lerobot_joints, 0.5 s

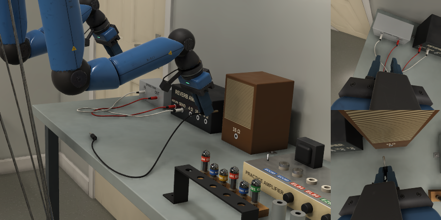R joints -3 2 107 2 -82 -4, 540 -187 982, 45 5 -89, 11 -99 0, 12. L joints 20 -3 122 6 -87 -10, 494 341 1047, 54 8 -84, 15 -99 0, 32. Torso joints 811. Base. Camera -308 -1471 1392, 47 84 -26, 88 -48 4
{"right_j1.pos": -2.8, "right_j2.pos": 1.7, "right_j3.pos": 107.2, "right_j4.pos": 1.7, "right_j5.pos": -82.2, "right_j6.pos": -3.6, "right_grip.pos": 13, "left_j1.pos": 20.1, "left_j2.pos": -3.1, "left_j3.pos": 122.3, "left_j4.pos": 6.3, "left_j5.pos": -86.6, "left_j6.pos": -10.2, "left_grip.pos": 34, "t1.pos": 811.4, "forward.pos": 0.0, "left.pos": 0.0, "turn_left.pos": 0.0}

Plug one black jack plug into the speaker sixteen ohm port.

{"right_j1.pos": -1.4, "right_j2.pos": 6.9, "right_j3.pos": 101.0, "right_j4.pos": -0.4, "right_j5.pos": -81.1, "right_j6.pos": 0.7, "right_grip.pos": 0, "left_j1.pos": 20.1, "left_j2.pos": -3.1, "left_j3.pos": 122.4, "left_j4.pos": 6.3, "left_j5.pos": -86.6, "left_j6.pos": -10.2, "left_grip.pos": 34, "t1.pos": 811.4, "forward.pos": 0.0, "left.pos": 0.0, "turn_left.pos": 0.0}
